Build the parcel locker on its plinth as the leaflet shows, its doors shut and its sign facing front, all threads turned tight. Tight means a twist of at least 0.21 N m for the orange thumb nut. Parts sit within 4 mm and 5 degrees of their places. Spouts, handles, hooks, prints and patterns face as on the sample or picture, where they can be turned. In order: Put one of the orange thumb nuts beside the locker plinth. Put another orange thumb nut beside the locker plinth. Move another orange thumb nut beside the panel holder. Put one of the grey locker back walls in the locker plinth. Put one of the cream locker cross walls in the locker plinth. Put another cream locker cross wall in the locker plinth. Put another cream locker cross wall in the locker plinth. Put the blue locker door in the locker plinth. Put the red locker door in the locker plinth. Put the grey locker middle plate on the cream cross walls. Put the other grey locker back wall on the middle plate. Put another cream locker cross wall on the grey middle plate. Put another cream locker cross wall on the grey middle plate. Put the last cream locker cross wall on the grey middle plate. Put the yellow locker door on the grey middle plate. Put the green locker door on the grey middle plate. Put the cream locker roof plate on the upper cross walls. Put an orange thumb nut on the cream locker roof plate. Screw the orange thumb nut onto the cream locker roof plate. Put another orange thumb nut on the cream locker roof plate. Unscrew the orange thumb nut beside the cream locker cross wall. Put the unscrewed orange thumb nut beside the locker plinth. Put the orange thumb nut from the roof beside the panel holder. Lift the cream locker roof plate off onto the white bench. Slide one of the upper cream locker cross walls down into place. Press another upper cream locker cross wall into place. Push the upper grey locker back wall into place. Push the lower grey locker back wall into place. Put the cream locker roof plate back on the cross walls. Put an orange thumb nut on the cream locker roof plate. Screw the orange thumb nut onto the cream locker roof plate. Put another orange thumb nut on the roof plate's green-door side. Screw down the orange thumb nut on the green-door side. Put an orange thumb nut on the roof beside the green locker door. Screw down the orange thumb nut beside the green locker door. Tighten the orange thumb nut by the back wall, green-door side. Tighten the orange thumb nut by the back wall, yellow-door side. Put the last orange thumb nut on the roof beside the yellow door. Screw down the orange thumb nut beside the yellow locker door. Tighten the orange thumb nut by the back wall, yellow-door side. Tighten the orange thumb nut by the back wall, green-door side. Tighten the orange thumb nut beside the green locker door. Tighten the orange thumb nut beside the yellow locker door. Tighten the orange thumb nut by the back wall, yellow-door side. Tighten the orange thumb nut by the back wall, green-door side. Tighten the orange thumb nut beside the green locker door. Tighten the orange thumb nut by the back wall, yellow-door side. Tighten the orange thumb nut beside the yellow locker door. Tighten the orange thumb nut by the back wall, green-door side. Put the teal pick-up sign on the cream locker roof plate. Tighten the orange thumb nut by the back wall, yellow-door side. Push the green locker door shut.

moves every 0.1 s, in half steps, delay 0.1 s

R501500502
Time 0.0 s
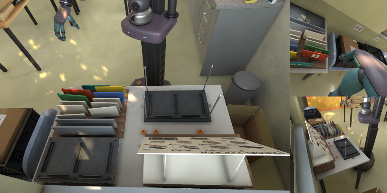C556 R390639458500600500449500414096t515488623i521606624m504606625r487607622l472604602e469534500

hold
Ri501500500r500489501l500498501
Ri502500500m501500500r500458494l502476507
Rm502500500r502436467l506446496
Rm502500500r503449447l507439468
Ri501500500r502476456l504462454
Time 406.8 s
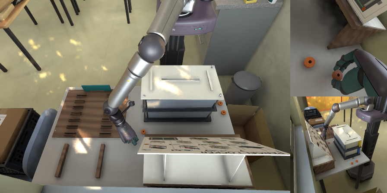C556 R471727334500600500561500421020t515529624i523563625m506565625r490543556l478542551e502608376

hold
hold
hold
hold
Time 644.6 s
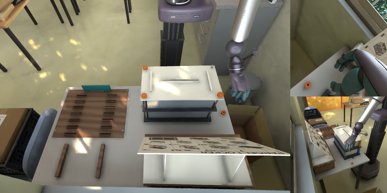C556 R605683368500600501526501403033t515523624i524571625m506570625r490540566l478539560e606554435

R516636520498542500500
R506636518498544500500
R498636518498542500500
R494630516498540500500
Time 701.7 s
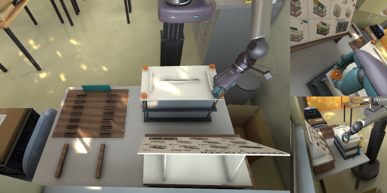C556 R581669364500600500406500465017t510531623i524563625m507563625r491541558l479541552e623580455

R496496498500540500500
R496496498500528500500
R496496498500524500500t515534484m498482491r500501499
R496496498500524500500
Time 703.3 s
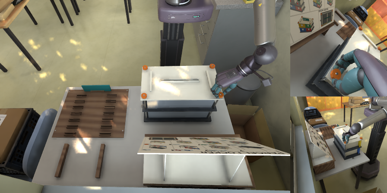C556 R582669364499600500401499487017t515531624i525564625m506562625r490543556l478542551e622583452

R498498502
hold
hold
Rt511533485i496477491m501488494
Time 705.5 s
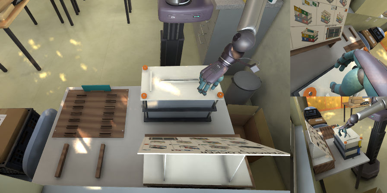C556 R560659364501600501416501446036t515521624i524572625m506572625r490541566l478540559e616561448

R372496508498448502500l501499501
R384496508498452502500
R394494508498456502500
R398494506498456500500
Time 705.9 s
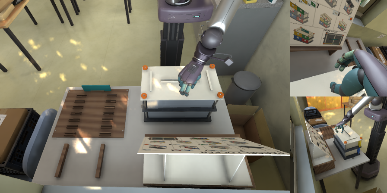C556 R539659365500600501434501425036t515521624i524572625m506572625r490540566l479539560e589538430

R398492502498456500500e279422440
R394492502498454500500e285446458
R390494502498452498500e296466476
R386496504498450498500e300480490
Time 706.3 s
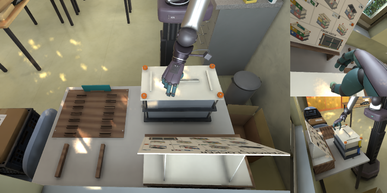C556 R522658365499600501457500410036t515521624i524572625m506572625r490540566l479539560e553527421

R384500506498450498500e308492504
R386502508500450498500e312502520
R390508508500450498500e305512536
R396514508500450500500e305526550
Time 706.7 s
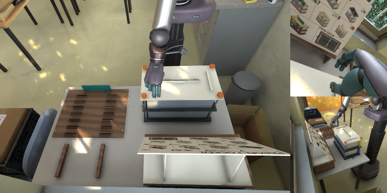C556 R504659366500600500485500401036t515521624i524572625m506572625r490540566l479539560e522526423

R412526508500456500500e333538545
R434536507498466500500e375546530
R462546505500476500500
R484546504500482500500
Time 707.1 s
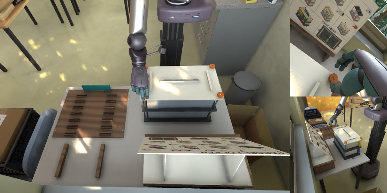C556 R491664366500600500507500400036t515521624i524572625m506572625r490540566l479539560e498533429

R496534502
hold
hold
hold
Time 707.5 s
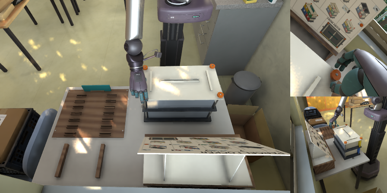C556 R490669366500600500511500401036t515521624i524572625m506572625r490540566l479539560e495536427

hold
hold
R502498502
R504498502
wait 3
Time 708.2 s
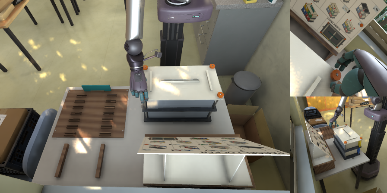C556 R491669366500600500511500401036t515521624i524572625m506572625r490540566l479539560e496536427

R502500502t500504500i500496500m500496500
R502500502500504500500
R504500502500508500500i500496500m500496500
R502498502500516500500t500503500i500496500m500496500
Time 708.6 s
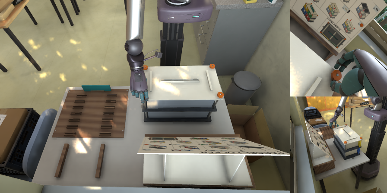C556 R491669366500600500509500400029t515525624i524569625m506568625r490540566l479539560e497536427

R502498502500526500500i500496500m500496500
R502498502500538500500t500503500i500496500m500496500
R502500502500552500500t500503500i500496500m500496500
R502500502500562502500t500498500i500496500m500496500
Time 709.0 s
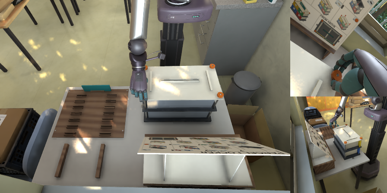C556 R491669366501600501490501401023t514526624i524564625m506564625r490540566l479539560e505535422

R500500502500568502500t501500500i500501500m500501500
R500500502500570502500t503514497i499495499m500495498r500500499l500500499
R500500504500572502500t504529491i498489496m500489495r500500497l500500497
R500498502500572502500t505536486i498484494m499484493l501500497
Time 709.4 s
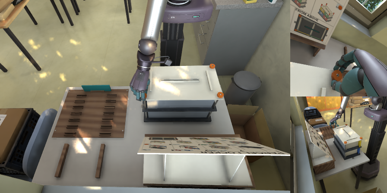C556 R491669366501600500452501412020t514528624i523562625m506564625r490540565l479539559e526535413

R500498502500572502500i498484494r500500497
R498498502500572502500t505534486i497483494m499482492r500500497l501501497
R498498502500572500500t505531488i497485495m500483493
R498498502500572500500t504526491i497488496m500486494r500500497
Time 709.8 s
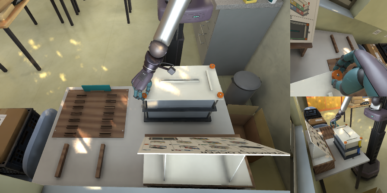C556 R491669366500600500421500439019t514529624i524561625m506563625r491540561l479540555e550542408

R498500502500572500500t504524491i498489496r500500497l500500498
R500500502500572502500m499487494l500500498
R500498502500572502500t504525491r499501497l500500498
R500498502500572502500
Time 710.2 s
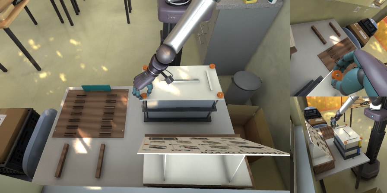C556 R491669366500600500403500477019t514529624i524562625m506563625r490540558l479540553e573556407

R500498502500572500500
R500498502500570500500r500501499l500501499
R500498502500570500500
R500498502500572500500t506528489i498487495m499484493r500502499
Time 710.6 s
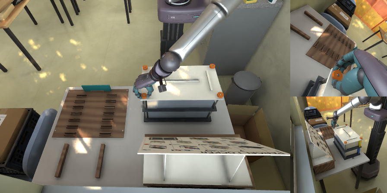C556 R491669366500600500402500518019t513529624i524562625m506564625r490542557l479541551e582571407

R500498504500572500500t507531488i497485494m499482492l500501499
R500498504500572500500t507534486i497483494m499480491
R500498504502572498500
R500498504502572498500
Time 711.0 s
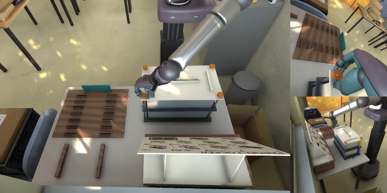C556 R491669366499600500417500556018t514530624i524562625m504564625r490543556l478542551e578578403

R500498504500572498500t505530488i497484494m501482492
R502498504500572500500t505531486i497483493
R502498502500572500500t506533486i497482493m501481491
R502498502500572498500
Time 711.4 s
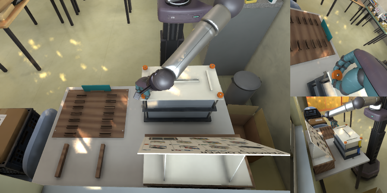C556 R491669366499600500447499585018t513530624i524562625m505564625r490543556l478542550e569582399

R502498502500572498500
R502498502500568498500
R502498502500556498500
R504498504498542498500
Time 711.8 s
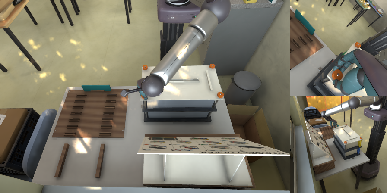C556 R491669366499600501483499599017t510531623i525561625m504564625r490543556l478542550e557584396

R504498502498530498500t512532486i496483493m501480490
R504498502498526498500
R502498502498524498500
R502498502498526500500
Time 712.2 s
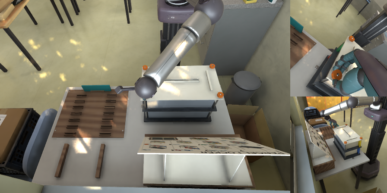C556 R491669366500600501500499600017t513530624i525562625m505563625r490543556l478542550e553584395

R502498502498540500500e468508495
R502498502500552500500
R500498502500550498500
R500498502500540498500
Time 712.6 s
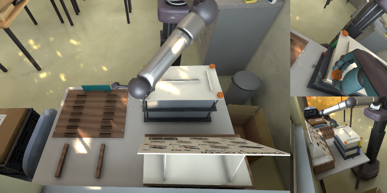C556 R491669366499600501525499597017t513530624i525562625m505563625r490543556l478542550e547585394

R502498502498530498500
R502498502498526500500t510533485i495481492m500481491
R502498502498526500500
R502498500500524500500
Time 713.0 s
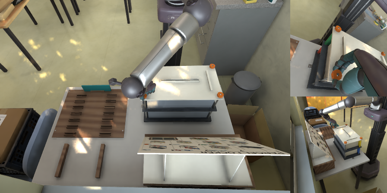C556 R491669366500600500540500592018t513530624i525562625m506563625r490543556l478542550e543584394

hold
hold
R500498502498504500500
hold
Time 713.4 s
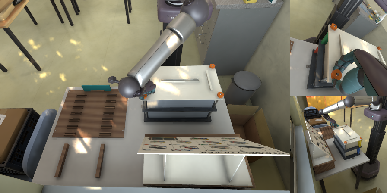C556 R491669366500600501546499589018t515530624i525562625m507563625r490543556l478542550e541584394

hold
hold
R500498500500500500500t505518494i498490496m499490496
R500498500500498500500t499500500i500499500m500499500
R500498502500494500500t500498500i500502500m500502500
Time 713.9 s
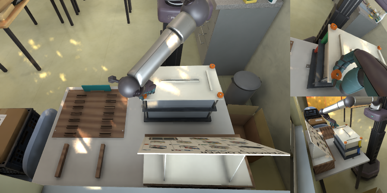C556 R491669366500600500547500588019t514530624i525563625m506563625r490543556l478542550e541584394

R500498502500484500500t500496500i499504500m501504500
R500500502498448500500t501493500i499507500m500507500r500499502l500499501
R500500502498406500500t501494500i499506499m500507499r500497503l501498505e576506503
R500498502500374500500t501497500m500506499r500498506l500499504
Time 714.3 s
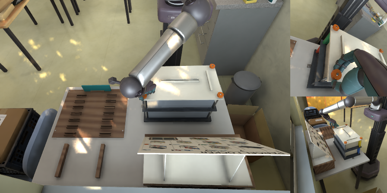C556 R491669366500600500531500595030t514524624i524568625m506569625r490542557l478541551e547583394

R500498502500360502500i499503500m500502500r500499504l501498504
R500498502502356502500t500501500i499501500m500499500l500499504e639488535
R500498504500356502500r500500502l501499504
R500498504502356502500i500499500m500498500r500500502l500501503
